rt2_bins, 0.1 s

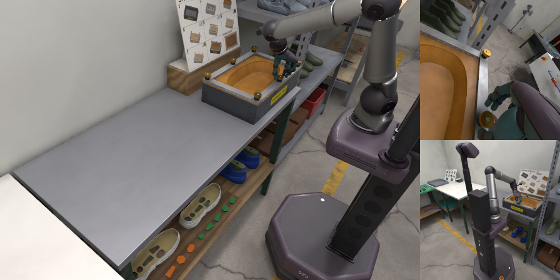R 442 -36 958, 0 0 -100, -38 -92 0, 40, tips 15 19 124, 23 74 125, 6 74 126, -10 40 66, -22 39 60. Base. Camera 57 1066 1509, 42 -64 -64, -81 -59 7

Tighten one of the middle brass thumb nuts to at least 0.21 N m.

0 128 128 128 128 127 159 149 128 128 128 128 128 128 128 128 128 128 128 128 128 128 128 128 128 128
